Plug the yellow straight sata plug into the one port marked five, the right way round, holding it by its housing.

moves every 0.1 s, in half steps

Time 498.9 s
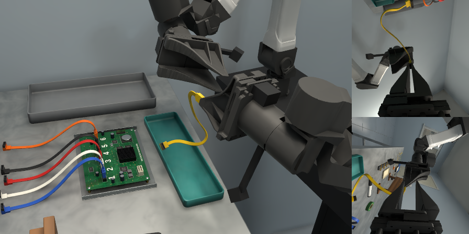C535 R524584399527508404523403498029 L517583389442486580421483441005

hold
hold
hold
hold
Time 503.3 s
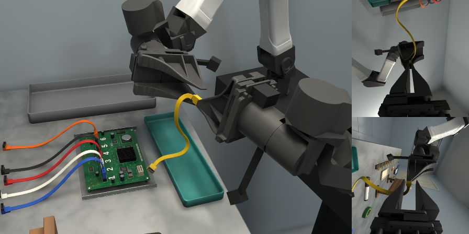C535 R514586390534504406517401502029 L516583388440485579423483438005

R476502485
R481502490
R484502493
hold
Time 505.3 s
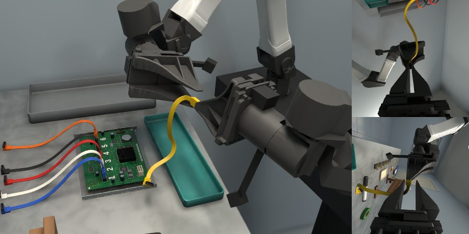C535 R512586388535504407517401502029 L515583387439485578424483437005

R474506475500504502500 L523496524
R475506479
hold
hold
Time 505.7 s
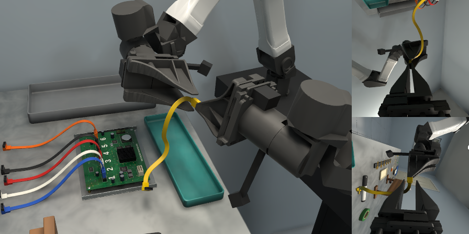C535 R511586386537504407516401503029 L516583387438485577425483436005

hold
hold
hold
hold
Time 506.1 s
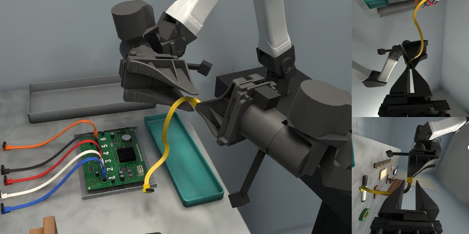C535 R510586386537504407516401503029 L516583387438485577425483436005

hold
hold
hold
hold
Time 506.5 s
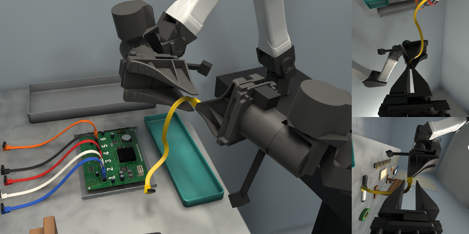C535 R510586386536504407516401503029 L516583387438485577425483436005

hold
hold
hold
hold
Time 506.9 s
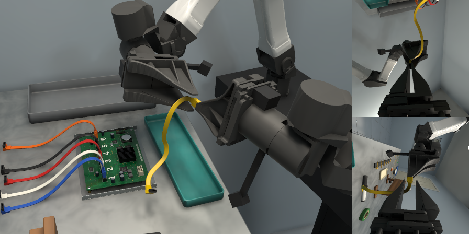C535 R510586386536504407516401503029 L516583387438485577425483436005

hold
R490506500501504504500
R493508506
R495506503
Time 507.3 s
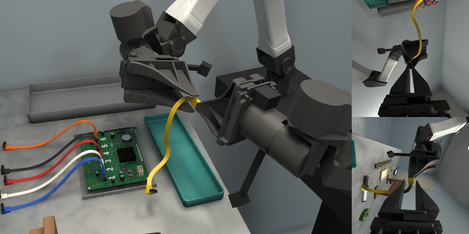C535 R511587387537504407517401503029 L516583387438485577425483436005

R492502502
hold
hold
hold
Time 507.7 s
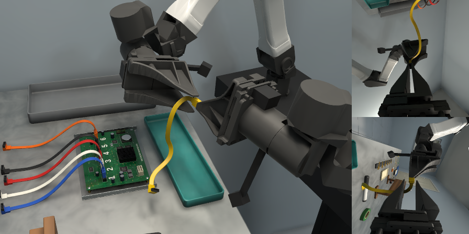C535 R511587387537504407517402502029 L516583388438485577424483437005

hold
hold
hold
hold
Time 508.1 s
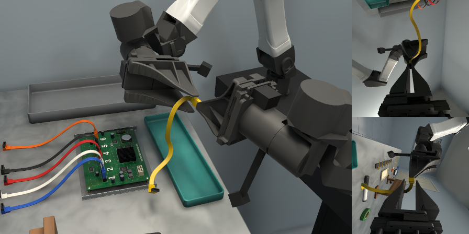C535 R511587387537504407517402502029 L516583388439485577424483437005

hold
hold
R496500501
R498500502498504502500
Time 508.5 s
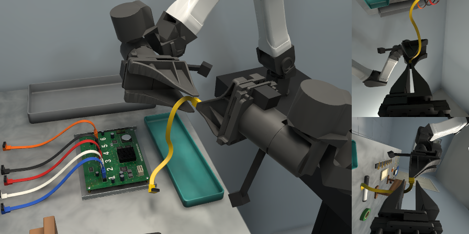C535 R511587387537504407517401502029 L516584388439485578424483437005

hold
hold
hold
hold
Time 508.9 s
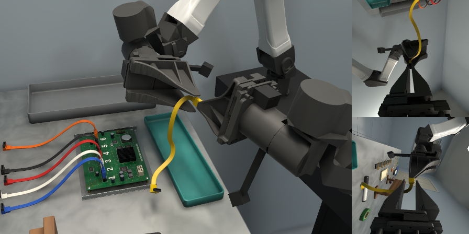C535 R511587388537504407517402503029 L516584388439486578424483438005

hold
hold
R494500499500504502471
hold
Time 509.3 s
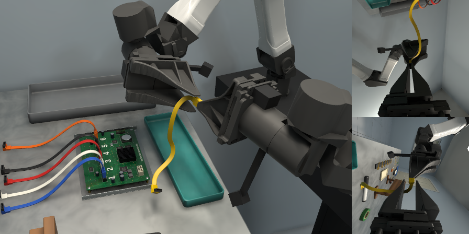C535 R511587388537504407518402503027 L516584388439486578424483438005

hold
R494500499
hold
hold
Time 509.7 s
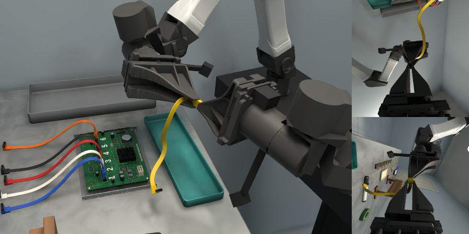C535 R511587388537504407518402503013 L516584388439486578423484438005

hold
R496500499500504500500 L510490510501506504525
R495500497500502500500 L507490503501504504500
R493500497 L518492490
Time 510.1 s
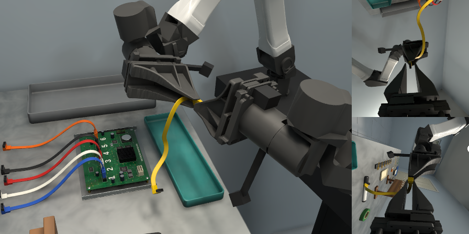C535 R512587387537503407517402503013 L516584388439486578424484437030

R492500500 L534496477
R477496505502506502500 L547500449500502502500
R458494503505512503500 L557502429500498502500
R430496488512524508500 L572502424
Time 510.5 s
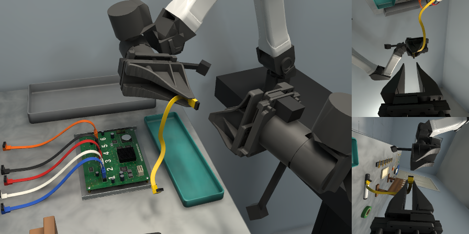C535 R508587388534505406518402501013 L524584379440485579423483438030

R414506471521534512500 L576500435
R407518468530538514500 L568498453
R412528480536536515500 L547498472
R422534496543532518500 L525500484
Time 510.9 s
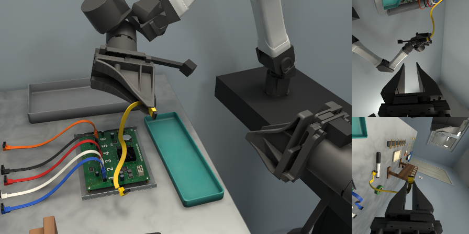C535 R491589383510525404524406478013 L536584369440485578423483438030

R433534512547526519500
R445532532551520518500
R457530546552514516500
R469530558554508515500 L504498499
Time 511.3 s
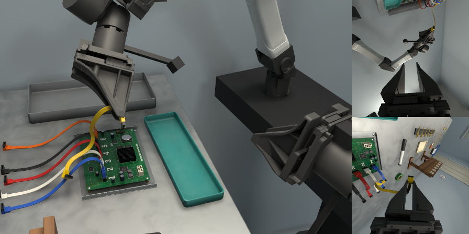C535 R480596388491556418529422444013 L537585368440485578423483438030

R481528563556504513500
R486528570558500512500
R481530576560502512500
R474536571560504514500
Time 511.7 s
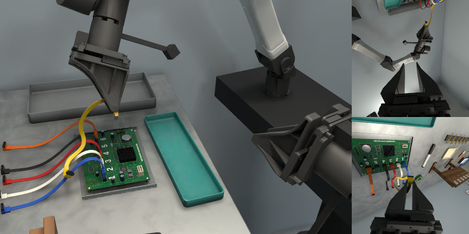C535 R476601401484582445534453419013 L538585368440485578423483438030

R468542560556508515500
R462546545551510518500
R460546533544512517500
R466536523534510515500
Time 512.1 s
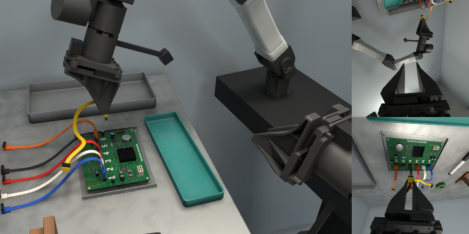C535 R469610411472593478531488406013 L538585368440485578423483438030

R475526516525508513500
R486514509
R493506504507502503500
hold
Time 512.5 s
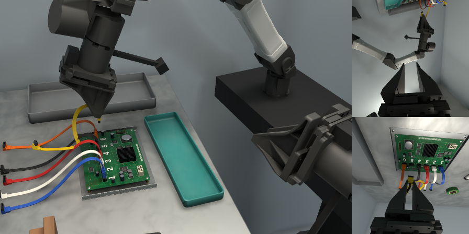C535 R466612414466593490528500404013 L538585368440485578423483438030

R500504498
hold
hold
hold
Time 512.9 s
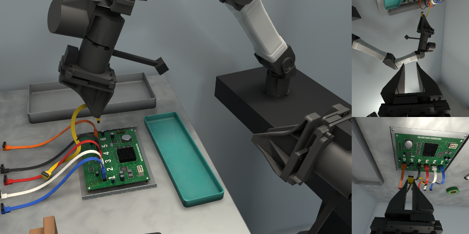C535 R466612414465593490528500404013 L538585368440485578423483438030

hold
hold
hold
hold
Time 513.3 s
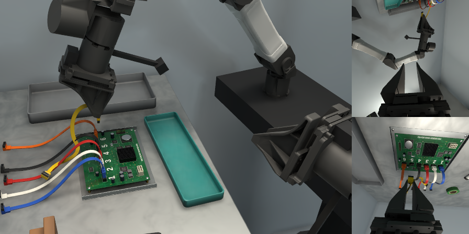C535 R466612414466593490528500404013 L538585368440485578423483438030

hold
hold
R500520498502498498500
R497538496503496495500
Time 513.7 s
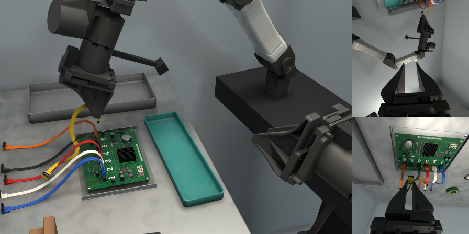C535 R466613414466593490528500404013 L538585368440485578423483438030

R499556494505494495500
R497562496505494495500
R498552500
R501536496
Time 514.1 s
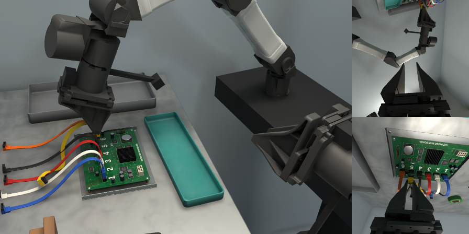C535 R465623413469595492531502405013 L538585368440485578423483438030

R504520497
hold
hold
hold
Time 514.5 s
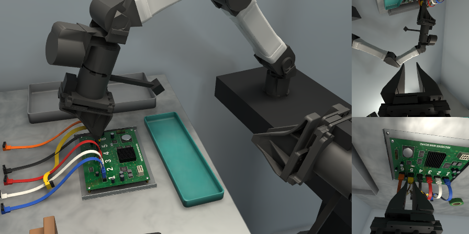C535 R465625413469595491531502405013 L538585368440485578423483438030

hold
hold
hold
hold
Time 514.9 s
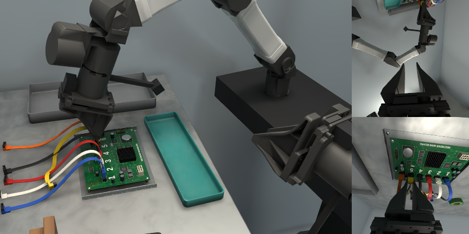C535 R465625413469595491531502405013 L538585368440485578423483438030

hold
hold
R498508502502498498500
R497512505
